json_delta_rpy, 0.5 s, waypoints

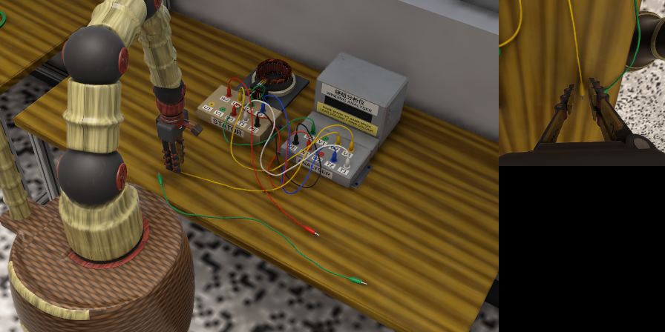R 494 189 48, 0 0 -100, -99 -12 0, 28. Base. Camera -552 -735 1511, 57 37 -73, 55 -84 1

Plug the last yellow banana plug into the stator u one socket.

{"arm": {"position": {"x": 1.6, "y": 1.1, "z": -30.0}, "rotation": {"roll": -0.1, "pitch": 0.2, "yaw": 1.0}, "grip": 0.16}, "base": {"forward": -0.1, "left": 0.0, "turn_left": 0.0}}
